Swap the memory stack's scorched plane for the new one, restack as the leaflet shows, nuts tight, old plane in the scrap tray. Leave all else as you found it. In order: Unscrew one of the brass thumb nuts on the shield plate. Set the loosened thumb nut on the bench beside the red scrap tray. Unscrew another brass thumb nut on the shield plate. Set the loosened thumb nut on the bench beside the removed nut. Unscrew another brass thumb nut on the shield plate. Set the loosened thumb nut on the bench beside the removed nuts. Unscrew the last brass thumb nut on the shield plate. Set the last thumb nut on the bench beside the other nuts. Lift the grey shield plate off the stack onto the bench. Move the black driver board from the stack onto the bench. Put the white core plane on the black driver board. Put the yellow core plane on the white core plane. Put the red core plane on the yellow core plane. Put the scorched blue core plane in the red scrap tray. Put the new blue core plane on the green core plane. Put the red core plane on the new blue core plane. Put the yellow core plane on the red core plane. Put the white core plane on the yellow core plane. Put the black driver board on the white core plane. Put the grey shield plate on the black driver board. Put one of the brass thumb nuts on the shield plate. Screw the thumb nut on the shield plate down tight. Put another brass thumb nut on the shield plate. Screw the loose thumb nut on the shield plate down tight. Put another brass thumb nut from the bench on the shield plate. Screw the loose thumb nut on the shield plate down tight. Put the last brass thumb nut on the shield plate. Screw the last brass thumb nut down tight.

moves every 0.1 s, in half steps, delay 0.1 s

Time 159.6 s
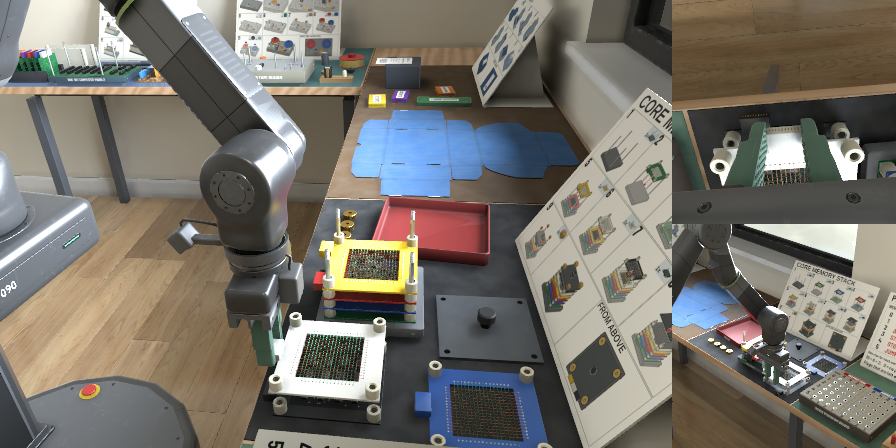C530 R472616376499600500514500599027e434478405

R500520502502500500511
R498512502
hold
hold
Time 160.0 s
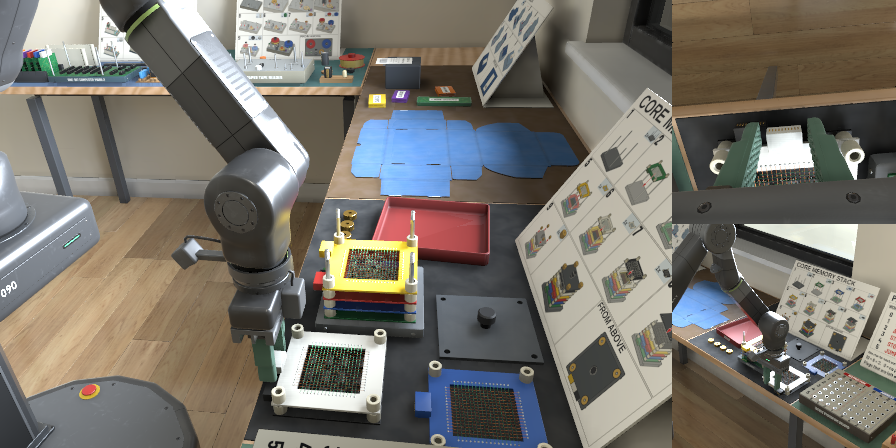C530 R473619376500600501514499599038e436481404

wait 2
R498480500
R499462506
R499452531
R501452561
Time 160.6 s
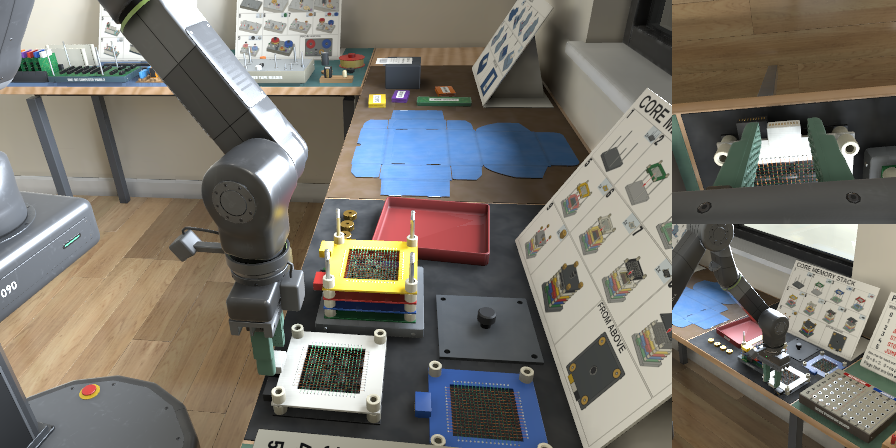C530 R473614377500600501514499599038e432476407

R507452584
R516454597
R527456601
R532456600500498500500
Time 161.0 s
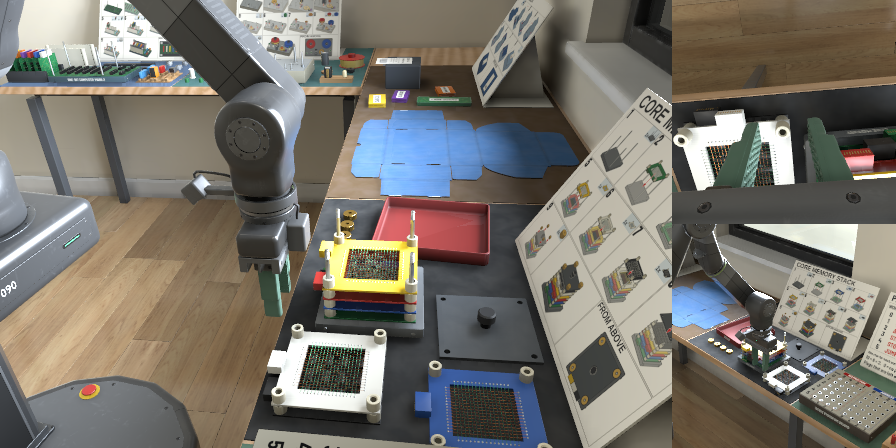C530 R476604396500600500514500599038e427469420

R542458594
R546460585
R538470564
R524480540
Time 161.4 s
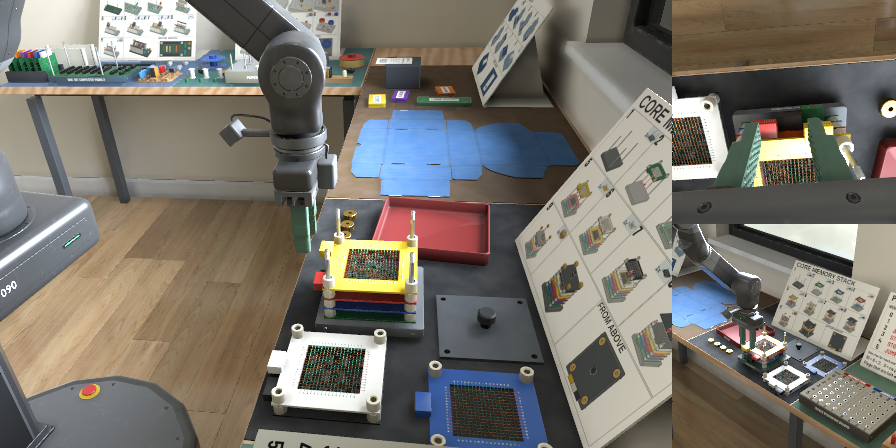C530 R485595415500600500513500599038e426467430

R511490518
hold
hold
hold
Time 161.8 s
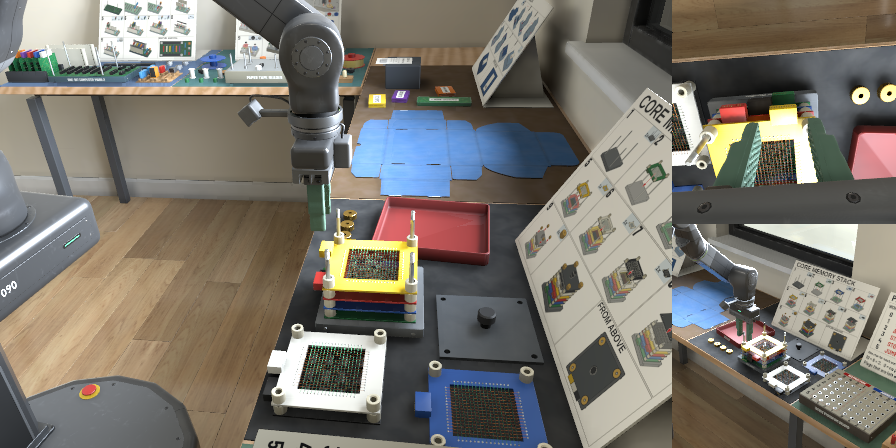C530 R488593419500600500513500599038e426467432

hold
R498510500
R498524500
R498542500
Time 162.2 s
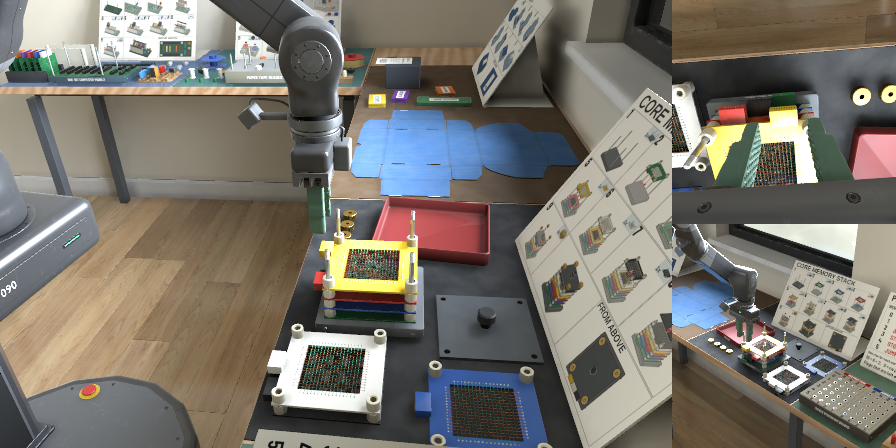C530 R488595419500600501513500599038e426468432

R498552500
R498544500
R498528500
R498512500500500498500
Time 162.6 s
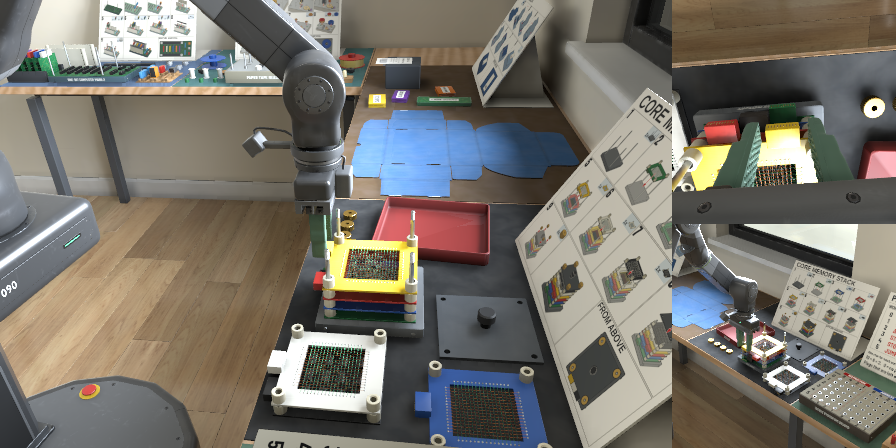C530 R488606419500600501513500599038e433474432

hold
hold
R498500498500500500462
hold
hold
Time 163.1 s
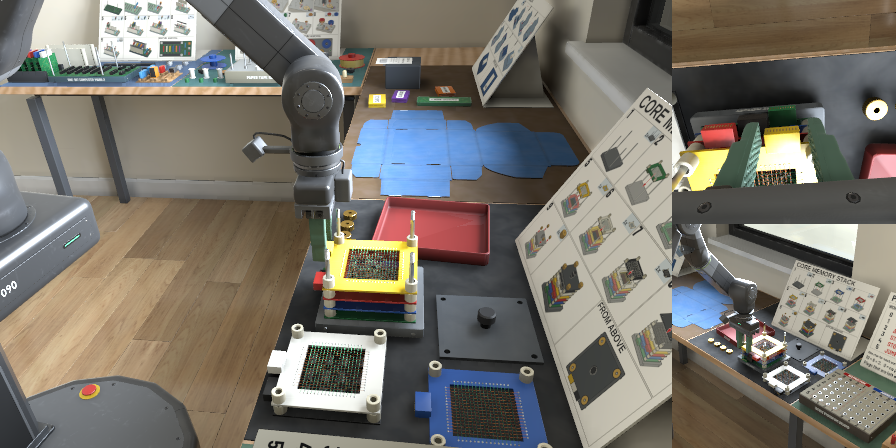C530 R488606419500600500513500599038e433474432

hold
hold
hold
hold
hold
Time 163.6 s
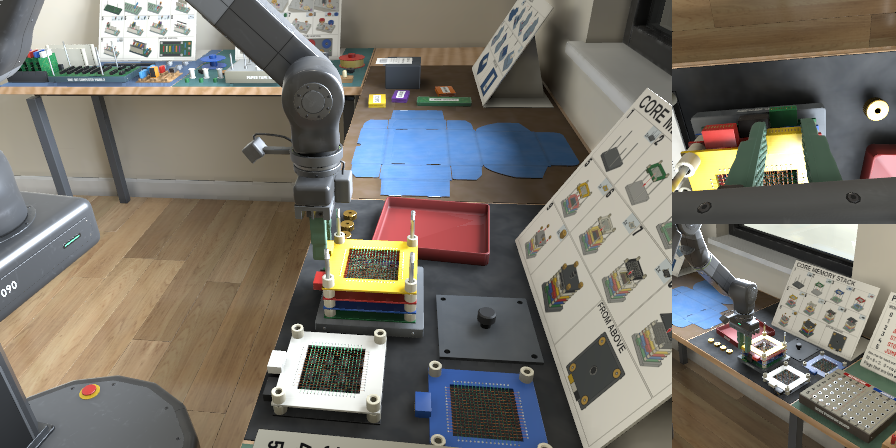C530 R488606419500600500513500599027e433474432

R500488500
R502474500
R502460500
R502450500
R502444500
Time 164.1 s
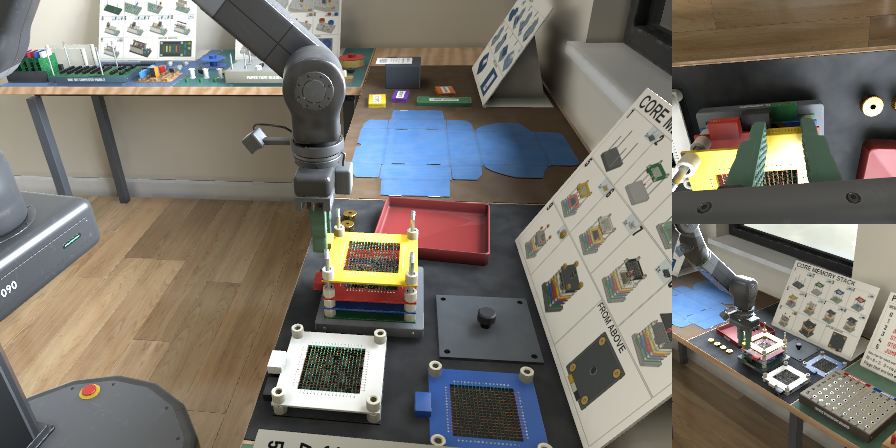C530 R488601419499600500513500599027e429470432

R502444500
R502452500
R502462500
R500478500
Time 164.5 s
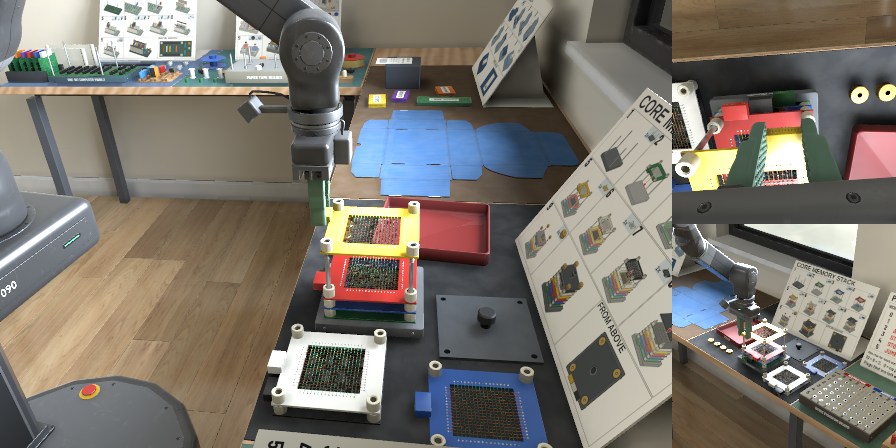C530 R488590419500600500513500599027e424466432

R498490500
R498496500
hold
R498496498
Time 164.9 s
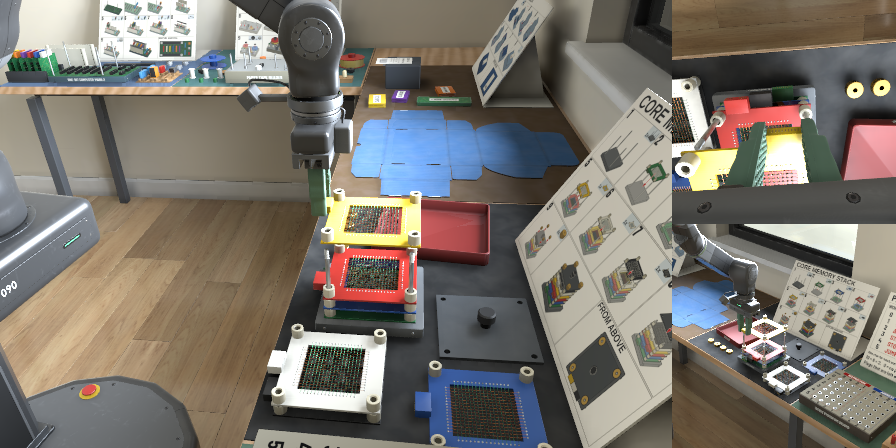C530 R488588419500600500513500599027e423465432

R494484491
R490476477
R478482447
R466494415
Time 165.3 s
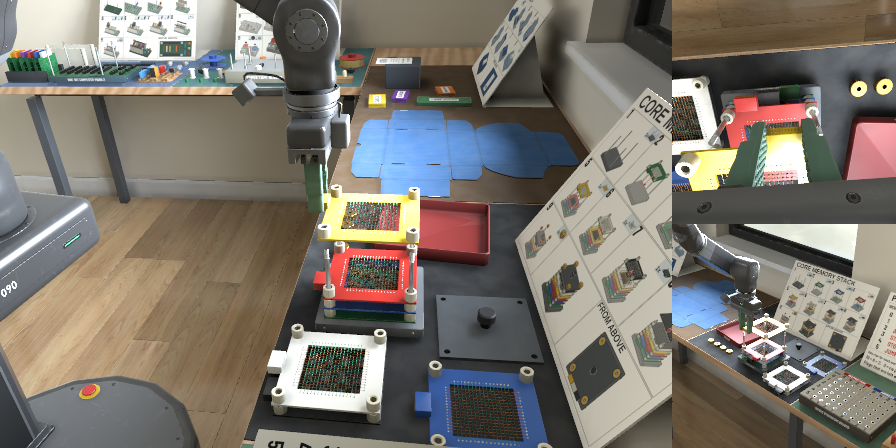C530 R486585413500600500513500599027e420463429

R459502396
R456508392
R457524398
R463546411498502500500
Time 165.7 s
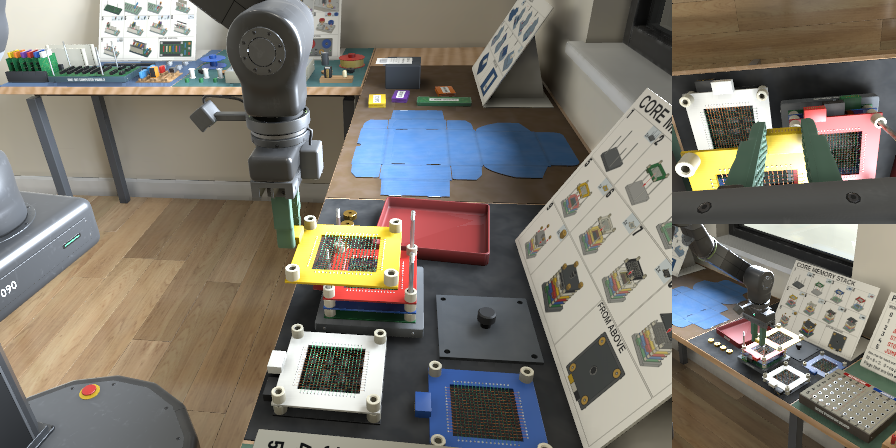C530 R477588391500600501513499599027e418462417

R477576443
R489594474
R495582493
R496554501
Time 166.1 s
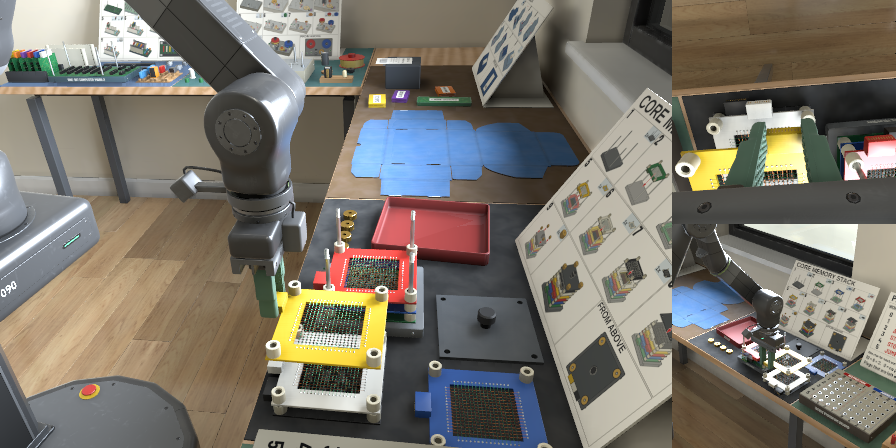C530 R474604382499600500514500599027e426469411

R496524503500500498500
hold
hold
R500498500
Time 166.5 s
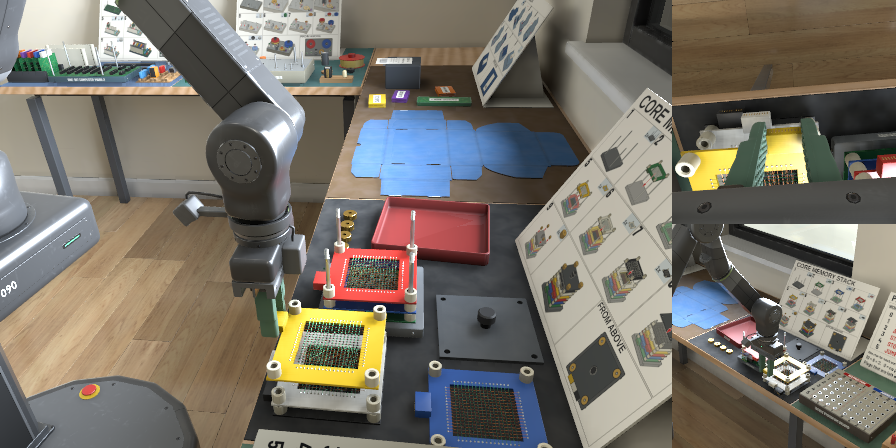C530 R473609383500600500514500599027e430473410

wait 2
R498512500
R498526500
R500528500
R500520500500500500511
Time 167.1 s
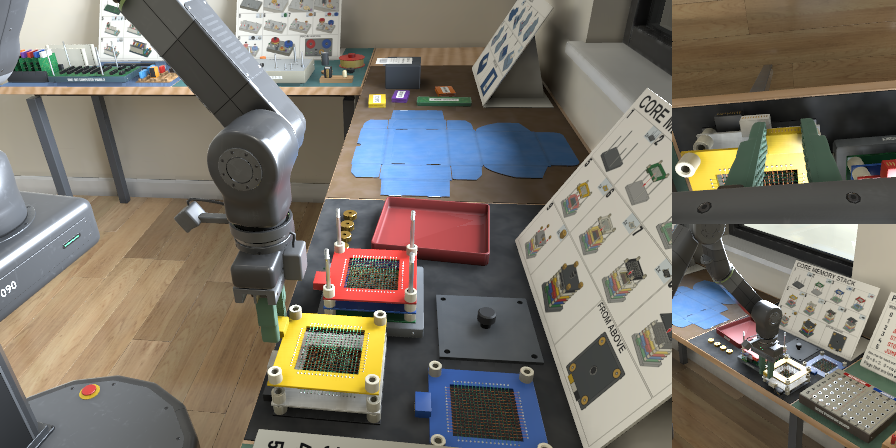C530 R473613383500600500514500599027e433476409

R498512500
hold
hold
hold
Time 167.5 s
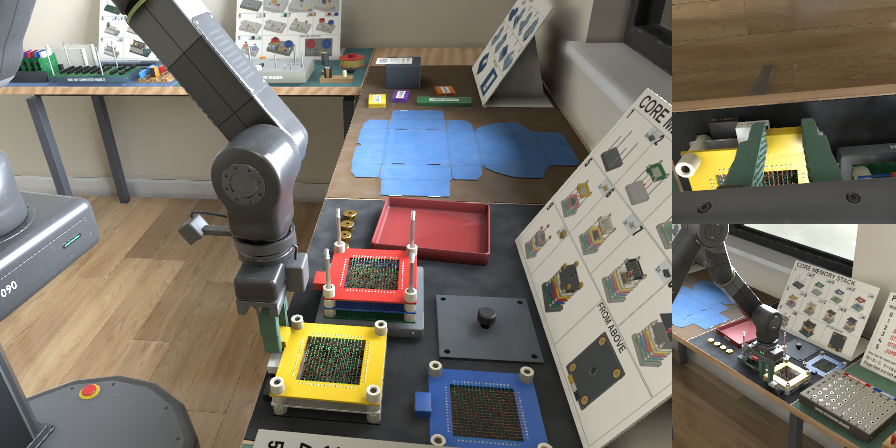C530 R474615382500600500514500599037e434477409

hold
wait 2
R498484500
R501468504
R508452519
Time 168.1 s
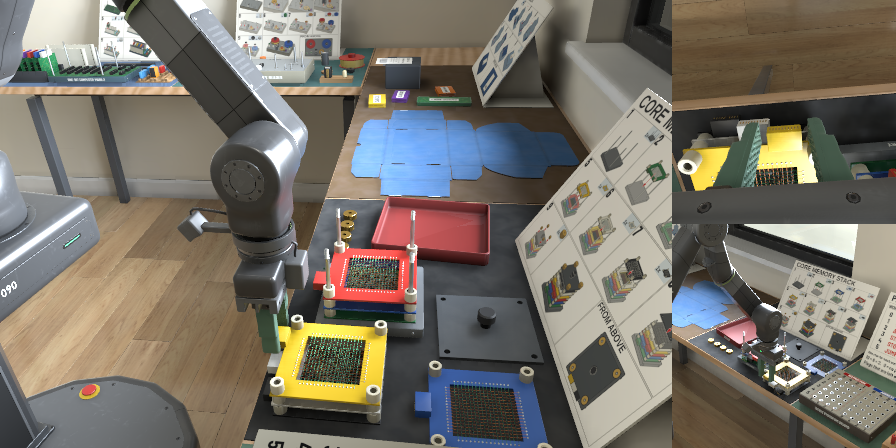C530 R474612383500600500514500599038e432475410

R519442537
R528440556
R535442569
R537446570500498500500
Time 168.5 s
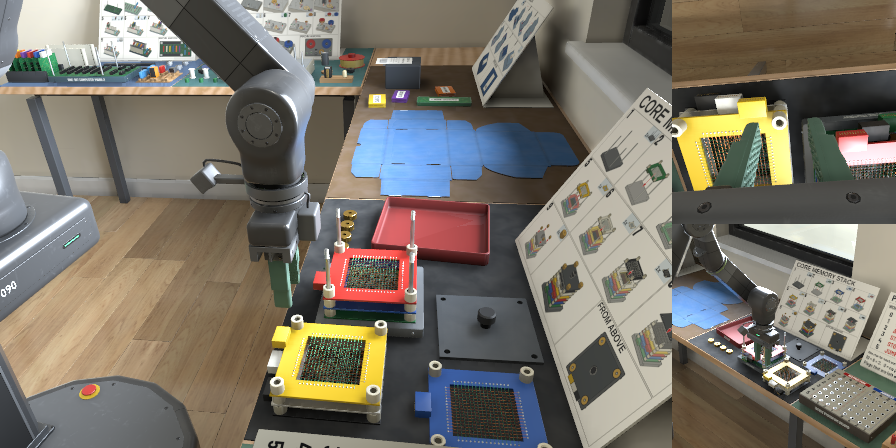C530 R480600394500600500514500599038e427469418

R534450565
R525462548
R514476530
R504488513
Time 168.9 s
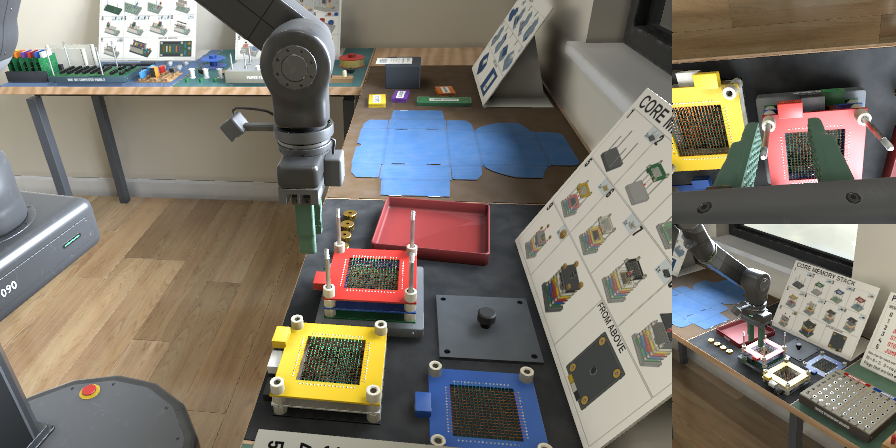C530 R486592404500600500513500599038e425466424

hold
hold
hold
hold
R498516498
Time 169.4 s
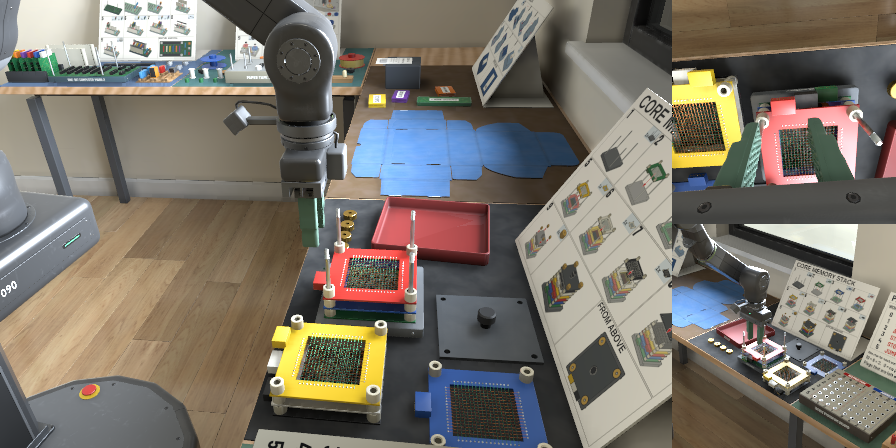C530 R486591405500600500513500599038e424466425

R498538498
R500564498
R500580498
R498568500
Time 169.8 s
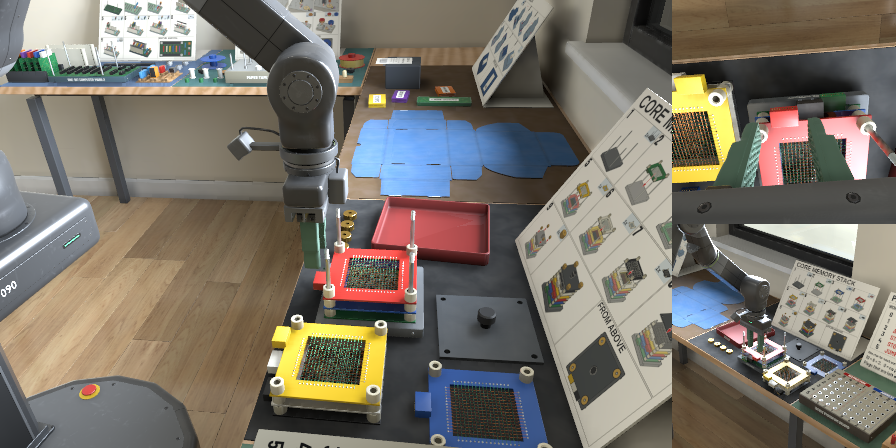C530 R486604405499600500513500599038e432473424

R498544500500500498500
R496520501
hold
hold
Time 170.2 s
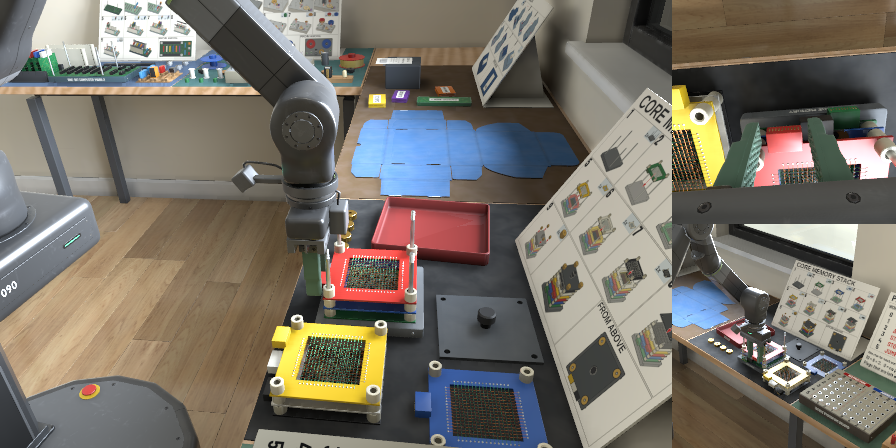C530 R486610405500600500513500599038e435476424

R500498500500500500462
hold
hold
hold
hold
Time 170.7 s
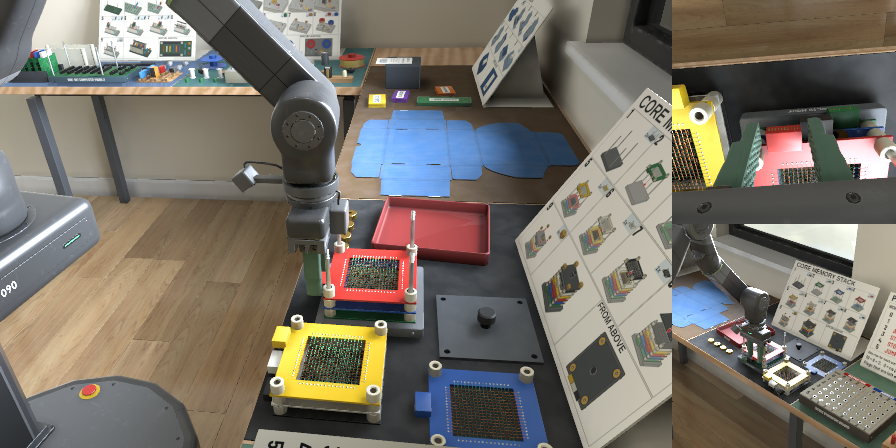C530 R486610405500600500513500599038e435476424

hold
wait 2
R500490498
R500478498
R500464500
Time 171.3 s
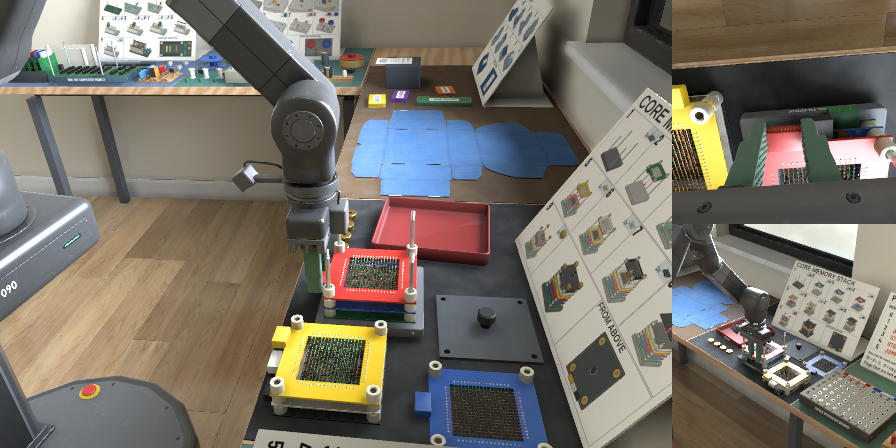C530 R486610405500600500513500599027e435476424

R500454500
R500450500
R500448500
R500448500
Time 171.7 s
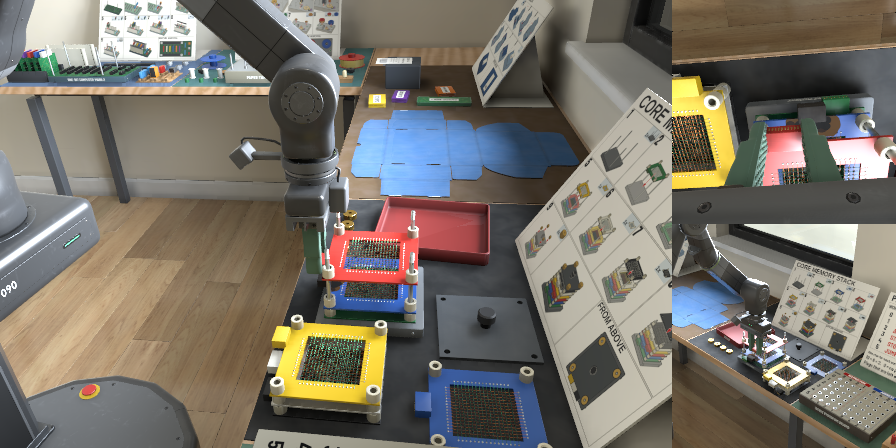C530 R486600405500600500513500599027e429470424

R500450500
R500458500
R500466500
R498480500
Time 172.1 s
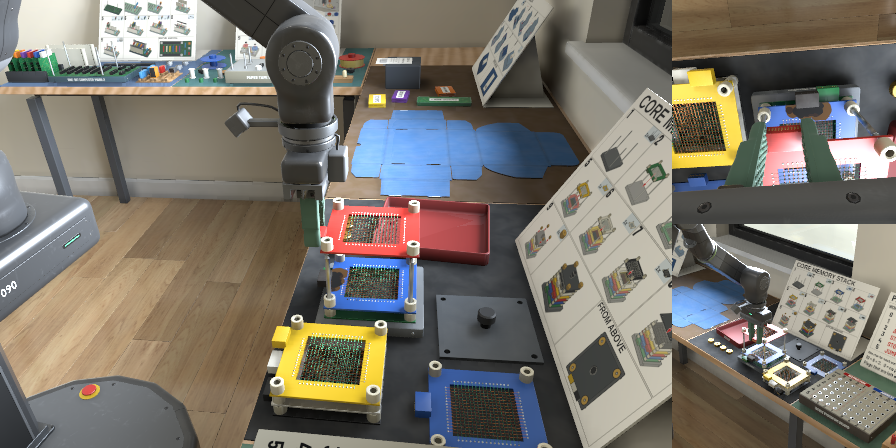C530 R487590405500600500513500599027e423465424

hold
hold
hold
hold
R497484492
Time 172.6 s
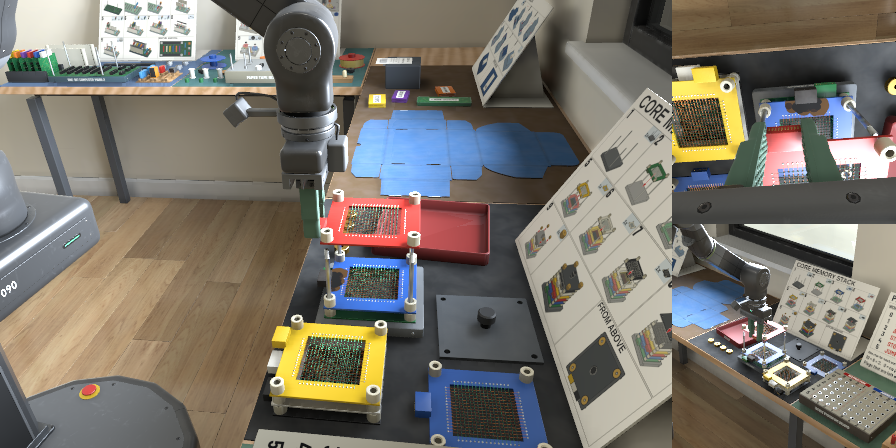C530 R487588405500600500513500599027e423465425

R492472481
R479476453
R468486425
R462494405
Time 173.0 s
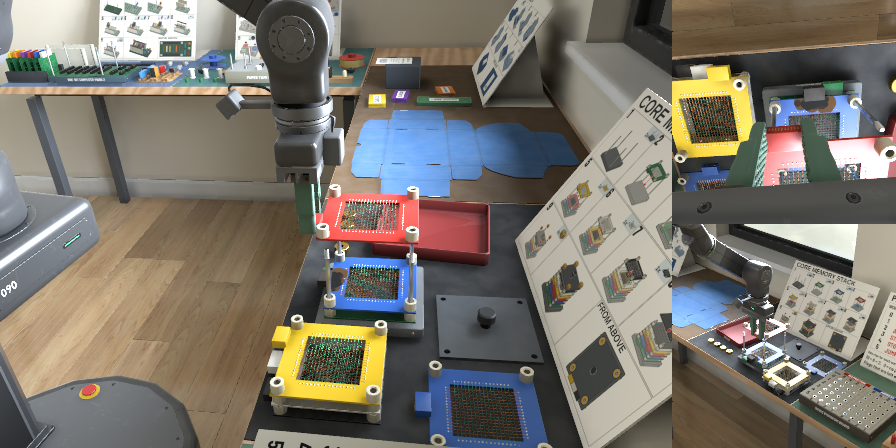C530 R485585400500600500513500599027e420463422

R459502400
R460522404
R464544415
R474570438498502500500
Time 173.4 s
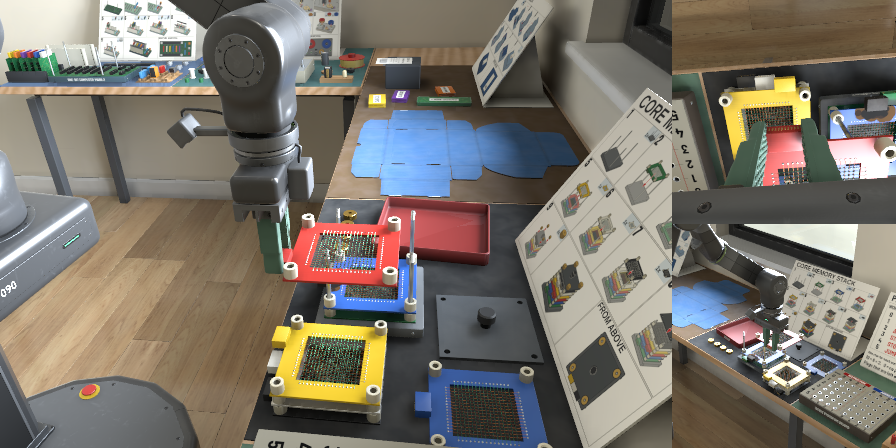C530 R476586379500600501513499599027e418463411

R483582460
R491570481
R495546493500500498500
R498520500
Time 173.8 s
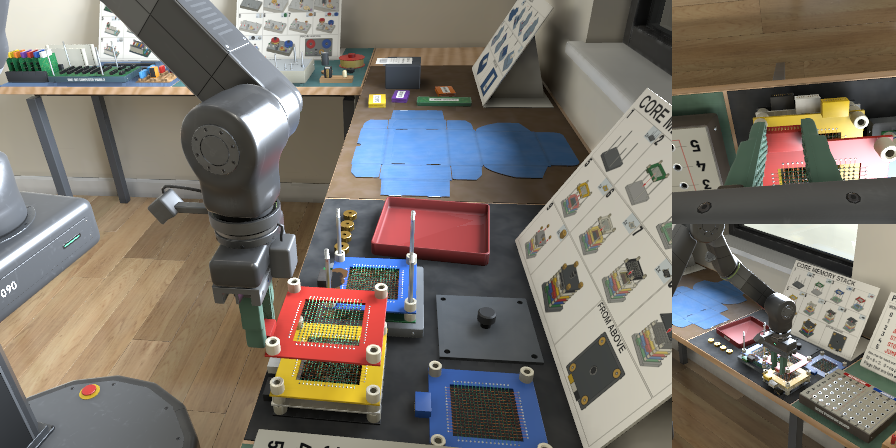C530 R472603369500600500514500599027e427472403

hold
hold
hold
R498514500
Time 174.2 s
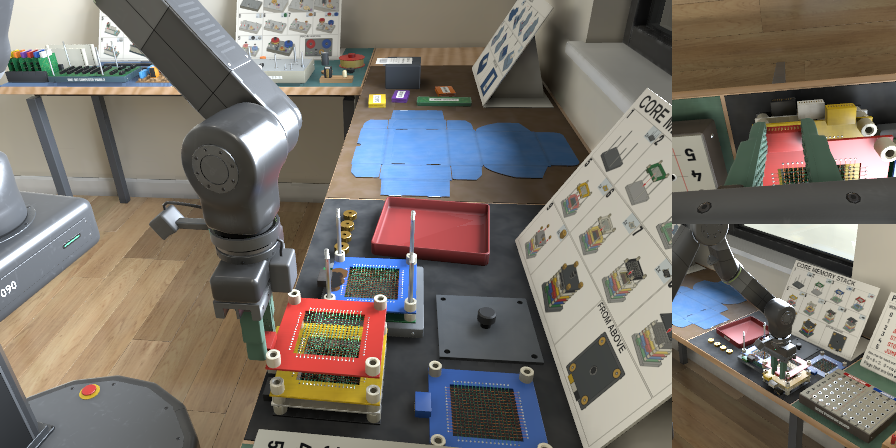C530 R472605369500600500514500599027e427472402

R498528500
R500528500
R500520500500500500511
R498510502
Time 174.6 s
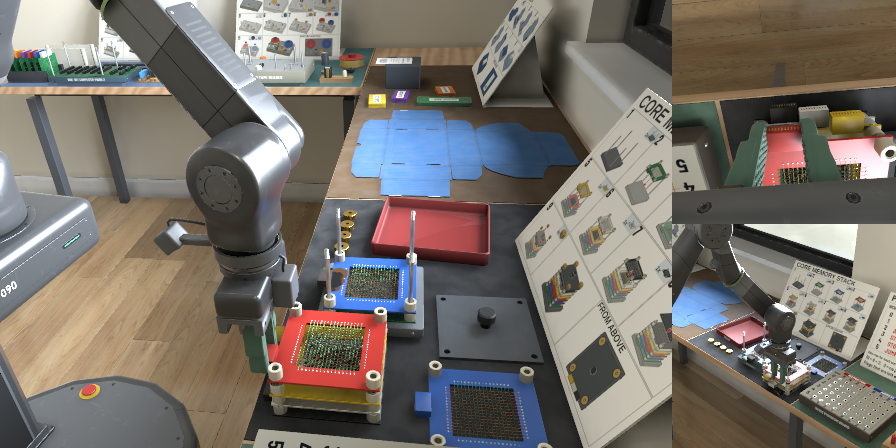C530 R472611369500600500514500599027e430476401

hold
R498500500
hold
hold
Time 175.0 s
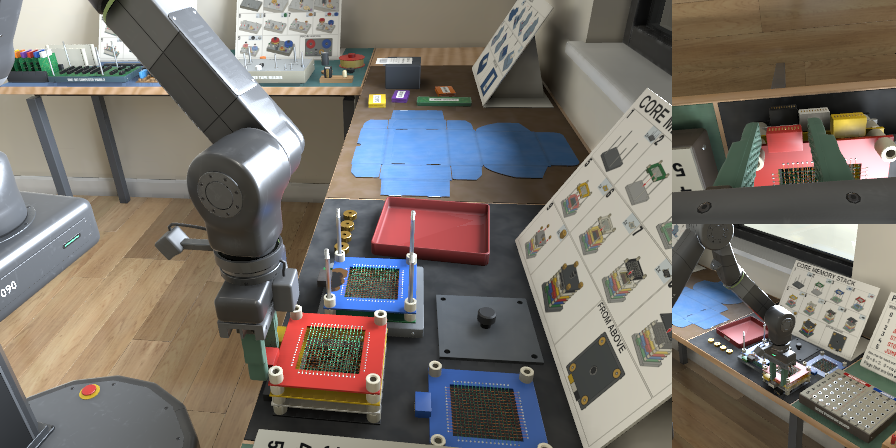C530 R472611369500600500514500599038e431476401

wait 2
R498484502
R499468506500500498500
R498460525499500494500
R499460549499500492500
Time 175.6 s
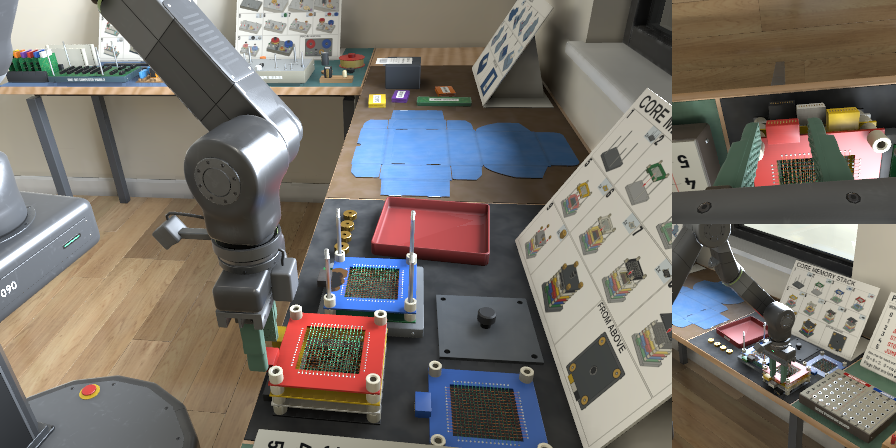C530 R472606371502600500514500599038e427472404

R506464578499500492500
R514468599501500492500
R524472607500498490500
R533472604498498490500
